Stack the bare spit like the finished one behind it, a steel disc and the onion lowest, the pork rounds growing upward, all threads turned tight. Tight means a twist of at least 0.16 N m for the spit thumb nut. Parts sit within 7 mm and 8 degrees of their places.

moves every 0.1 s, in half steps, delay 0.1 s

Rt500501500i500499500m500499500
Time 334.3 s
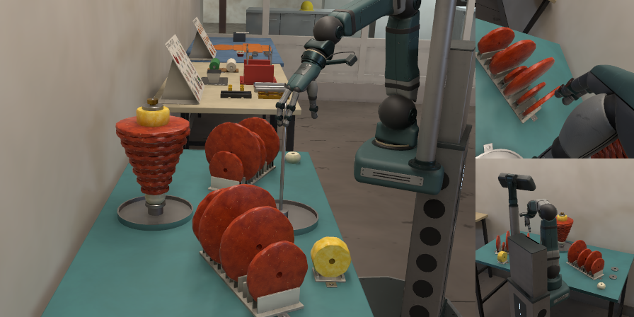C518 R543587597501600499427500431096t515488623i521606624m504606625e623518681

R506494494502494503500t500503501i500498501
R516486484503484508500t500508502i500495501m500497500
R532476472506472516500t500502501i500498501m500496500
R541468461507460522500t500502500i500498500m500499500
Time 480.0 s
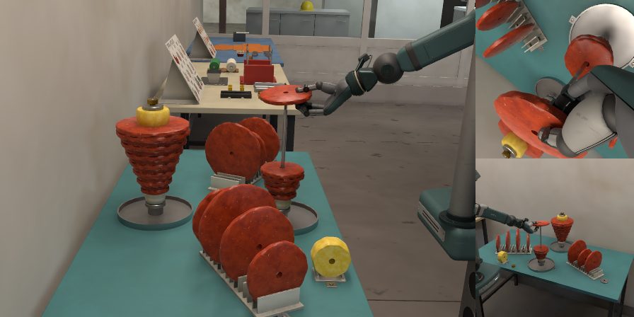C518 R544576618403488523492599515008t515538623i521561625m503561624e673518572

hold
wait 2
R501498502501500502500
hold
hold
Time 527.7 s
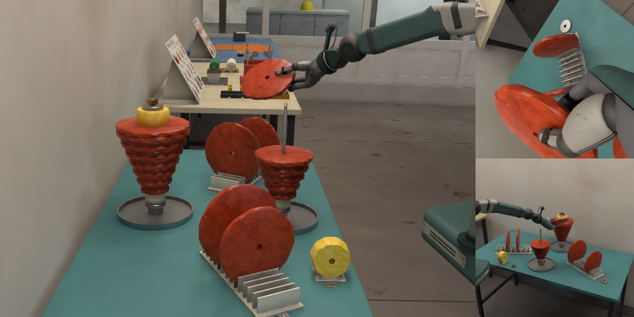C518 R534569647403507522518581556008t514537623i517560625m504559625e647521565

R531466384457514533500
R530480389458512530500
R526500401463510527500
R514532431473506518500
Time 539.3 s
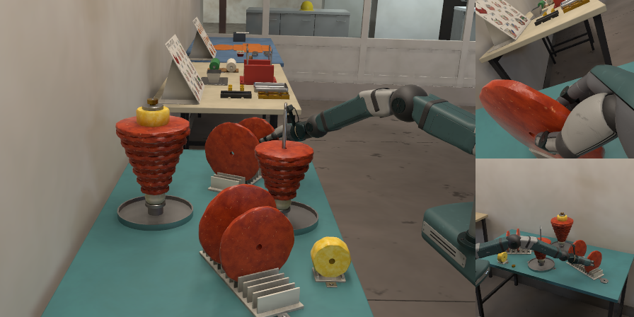C518 R527637719413545518525510596012t515532624i521558625m504559625e617580616

Ri499481491
Ri498480491m500488494
Ri496481491
Ri494482492
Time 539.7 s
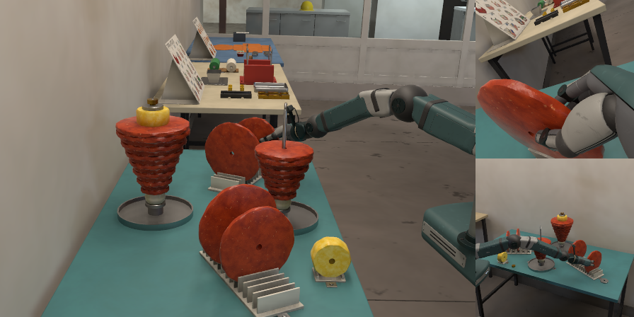C518 R528637719413545518525510596008t516534624i526556625m504557625e617580616

hold
hold
hold
R498490497
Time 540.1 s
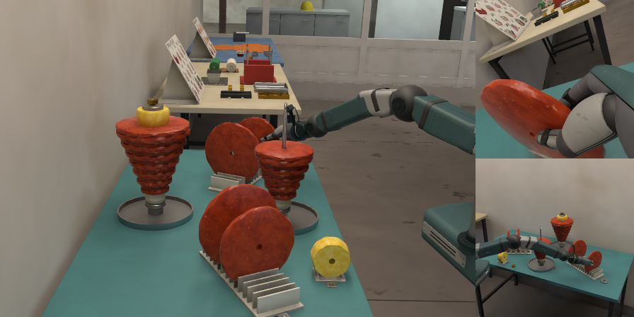C518 R528637719412545518525510596008t514534624i517557625m503557625e617580616

R499478498
R499466498
R498458497
R498442497
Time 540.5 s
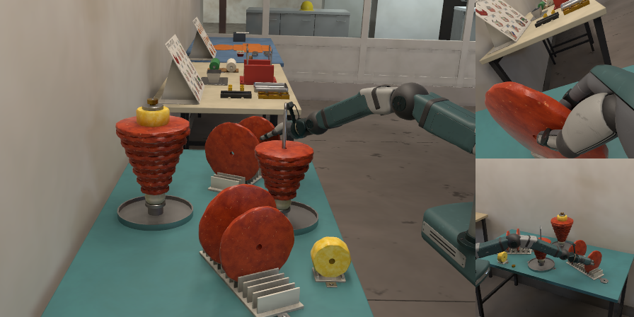C518 R528634719413545518525510596008t514534624i516557625m503557625e617578615

R498424497
R498396497
R499380491499500503500
R502372477496502508500t503530486i504479490
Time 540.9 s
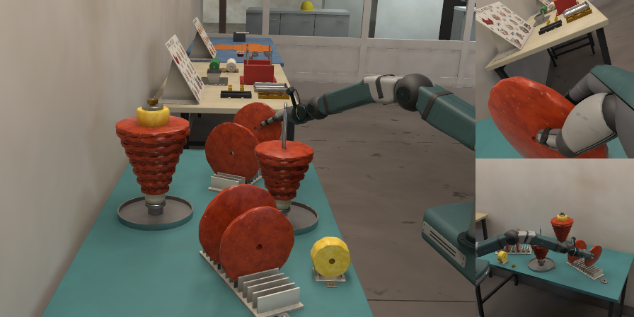C518 R528616719413545518525510596007t516535624i516558625m503556625e619568612

R507380460489504512500
R511398430481508522500
R516420405474510529500
R518440387470512534500
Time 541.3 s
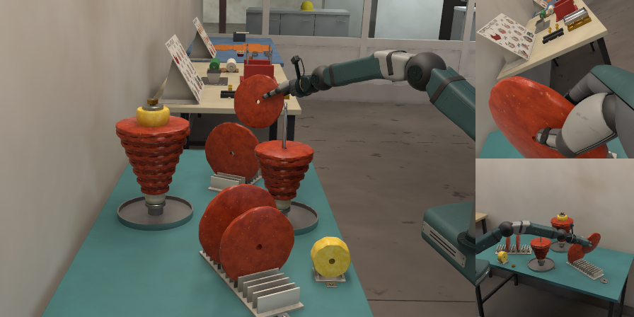C518 R529596712410539518527519594007t516535624i516557625m503556625e623555605

R518452380466512535500t502530486
R519460377464512536500
R520460374463512534500
R518460372463512534500
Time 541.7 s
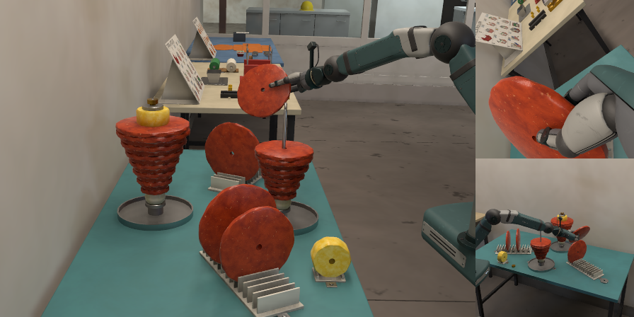C518 R533584688404520520528546584007t515535624i516558625m503556625e631536589

R517458374462510533500t501530486i504478490
R514458373462510533500
R514458373461510531500
R514458373459508529500
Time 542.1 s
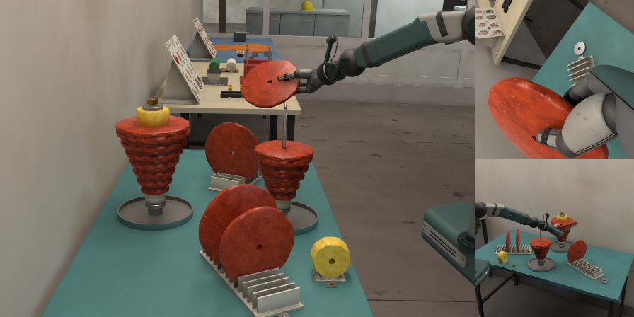C518 R537575663403504525520572567007t515535624i517558625m503557625e642524572

R516456372459508529500
R516456372458508528500
R514460373457506526500
R513472379458504523500t501529487
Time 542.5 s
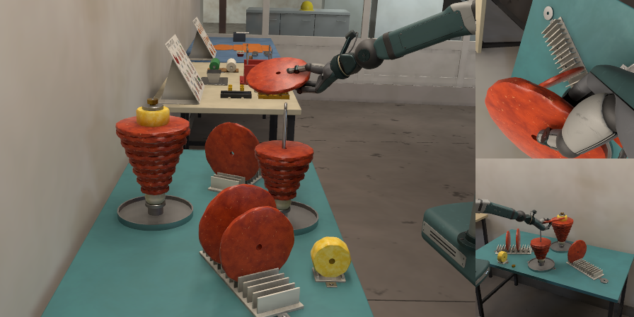C518 R541566639406492532507590542007t515535624i518558625m503557625e656519558

R512492389463504520500
R507526423473502513500
R501554458486500507500
R496566483
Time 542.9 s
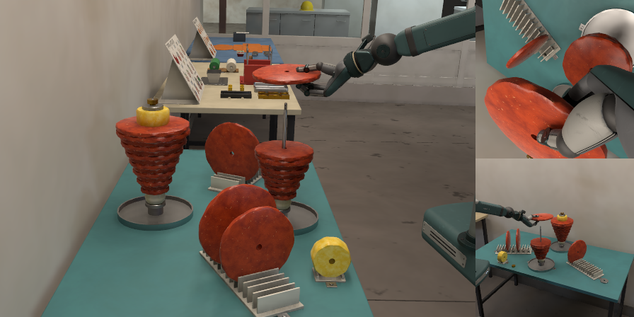C518 R545565618408488538495598518007t515535624i518558625m503557625e667518550

R497556492
R499532496
hold
hold
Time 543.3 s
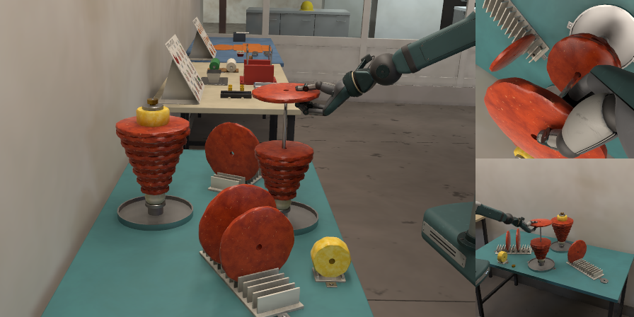C518 R544576616408488538494599516008t514535624i518557625m503557625e664518551

Rt500529486i502479490
hold
R501502502501500502500
R502506503502500503500i500482492
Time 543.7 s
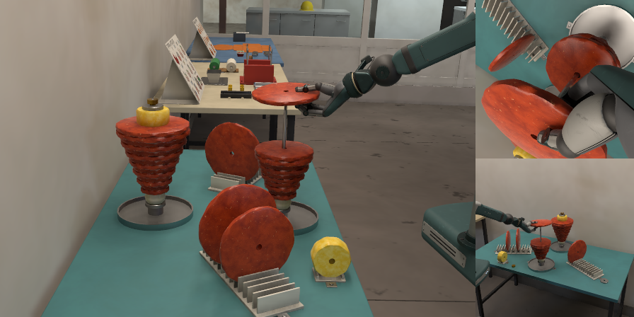C518 R544576616408488538494599516008t513534624i520556625m504558625e664518551

R502510503
R501510504501500504500
R502510503501502504500
R502510503
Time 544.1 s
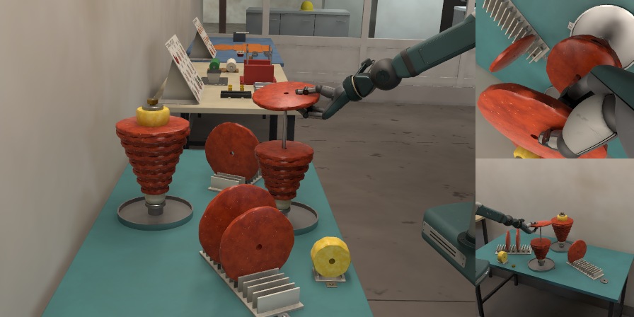C518 R544578617408487538493598517008t513535624i520557625m504558625e663518552

R503508501501500502500
R500508500t503530487m501487494
R500510500
R500510500
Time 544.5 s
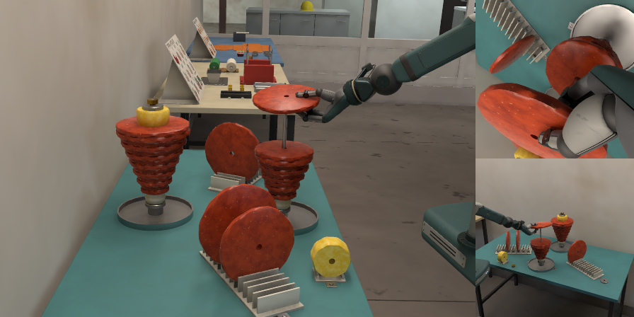C518 R545580617409485538492598518008t513535624i520557625m504558625e662518552

R500510500
R500510500
hold
hold
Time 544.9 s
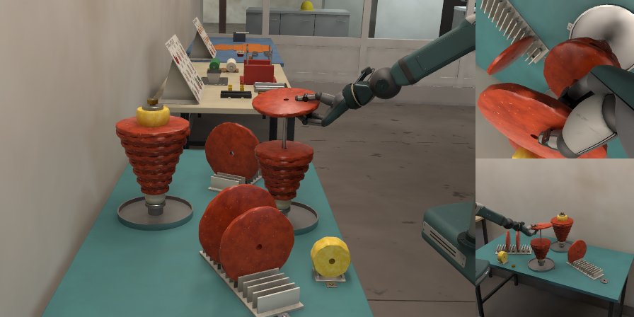C518 R544583617409485538492598517008t513535624i520557625m504558625e661518553

hold
R502516499
R500536500500500500500
R500554500497500495500t504530486m501486493
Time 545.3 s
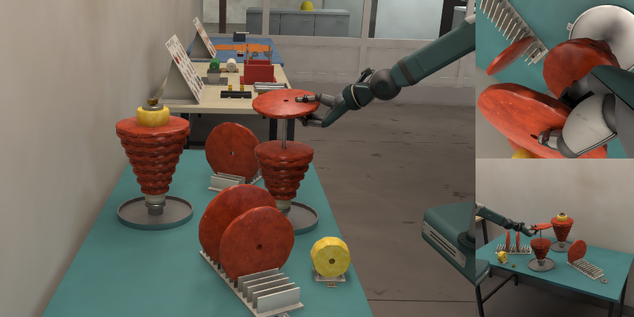C518 R545584617409485538492598518008t513535624i520556625m504558625e660518553

R500558500494500487500
R502554499493500486500
R500546500493500486500t503523491i500487495m500489495
R500528500t500508498i500495499m499496499
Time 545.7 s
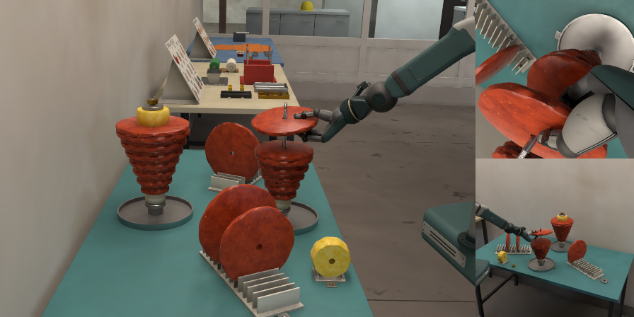C518 R544595617408493539499599514008t514535624i520557625m505558625e655519556

Rt499499500i500501500m500501500
Rt499497500i499503500m500503500
Rt499496499i500504499m500505499
hold
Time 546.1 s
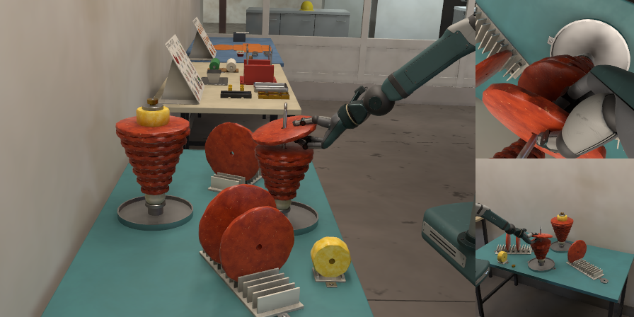C518 R544599617408498539502599512013t514532624i520560626m505560626e653519557

Rm500501500
hold
hold
hold
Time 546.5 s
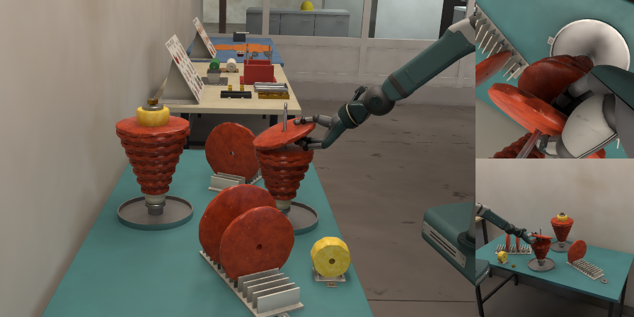C518 R544599617408497539502599512020t513529623i521564625m504565626e653519557

Ri499497500
hold
Rm501498499
Ri500496499
Rm501497499
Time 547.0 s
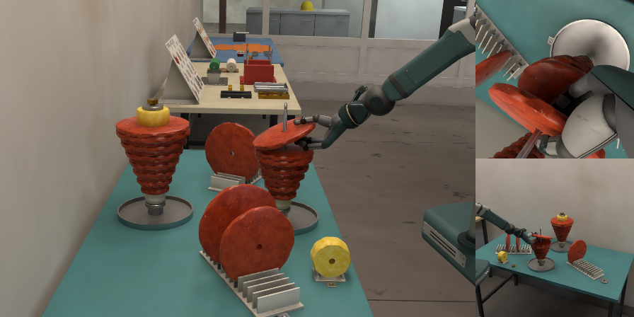C518 R545599617408497539502599512021t513529623i520564626m505565626e653519557

hold
R502500499t502500501i501499499m499499500
R514500496498500497500
R528502488494500492500
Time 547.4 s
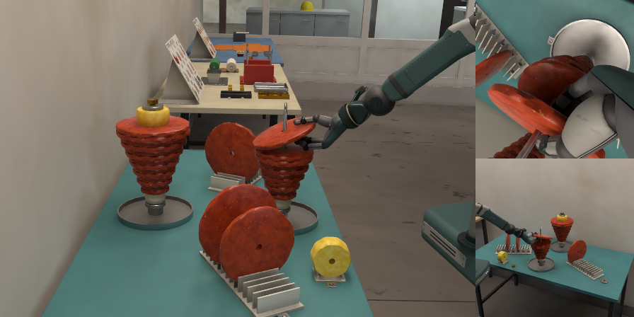C518 R545599617408498539503599512020t514529624i521563625m505564626e654519557

R538506485493500490500i501500500
R538510485495500489500
R534514487495500489500
R534518487493502490500
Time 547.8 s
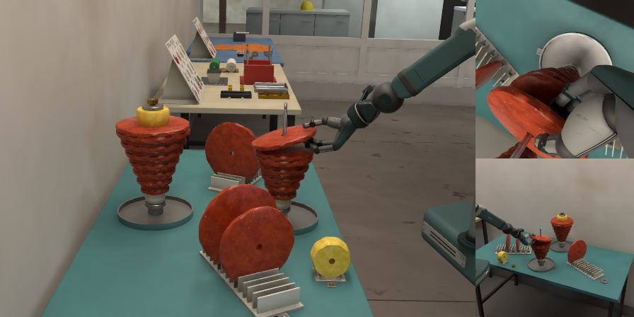C518 R552601614408506539510599508021t515529624i522565625m504564626e658518554

R533520485493502490500
R535518484494500492500t500499500i500499500m499500499
R538510485496500491500m499501499
R538502482497498492500t500497500i500501500m500503500
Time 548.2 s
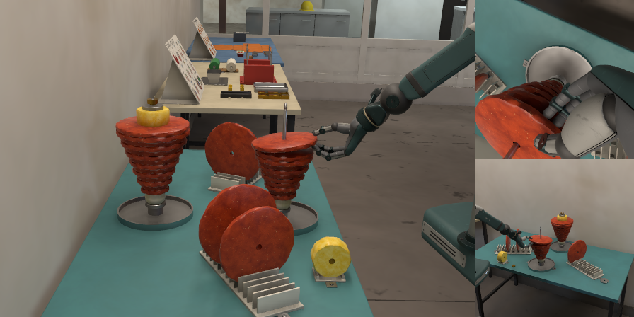C518 R560606611409514539517598504022t515528624i522565625m504565625e664518552

R526486471504488492500m500502500
R510476457513476491500i500502500
R487480448521464488500m500501500
R470492443526456488500i499501500
